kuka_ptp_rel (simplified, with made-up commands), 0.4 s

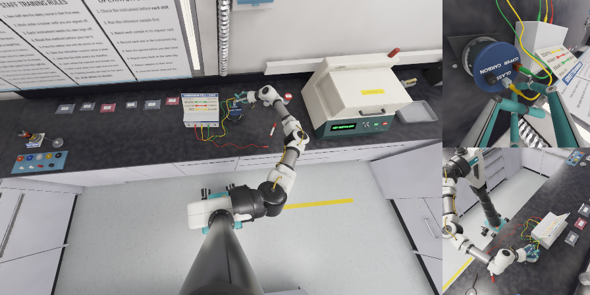R joints 64 46 -69 54 -62 54 120, 763 -238 161, 42 61 -67, 49 47 73, 36, tips 0 54 155, 10 -1 197, -9 0 196. Torso joints 461. Base. Camera 35 -18 1110, 36 -5 -93, -16 -99 0

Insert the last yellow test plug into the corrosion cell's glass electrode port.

PTP_REL {A1 0.00, A2 0.04, A3 -0.01, A4 0.08, A5 -0.01, A6 -0.03, A7 0.04}
GRIP(53.1)
SET_index({index_x 34.4, index_y 9.9, index_z 7.1})
SET_middle({middle_x -32.5, middle_y 11.0, middle_z 6.9})
